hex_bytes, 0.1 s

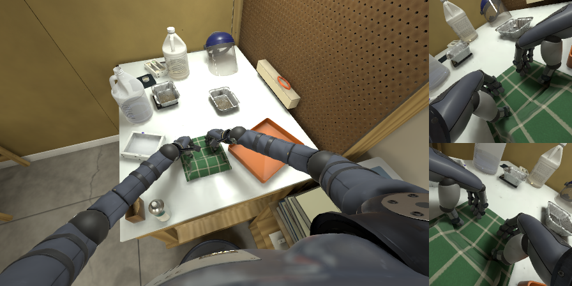R -20 718 484, -25 97 -7, -53 -8 84, 32, tips 14 23 125, 21 70 125, 4 70 126, -13 71 122, -28 73 109. L -112 718 455, 24 97 9, 5 9 -100, 32, tips 15 -23 124, 21 -70 125, 4 -71 125, -13 -71 122, -28 -72 109. Base. Head -15 55. Camera 1601, 0 82 57, 100 0 0

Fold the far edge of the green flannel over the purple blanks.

7E38317E680F79F7BFAB38008008008008008008008008008008008008008008007DD7C87F17D07CC853A96800800800800800800800800800800800800800800800800800800800800
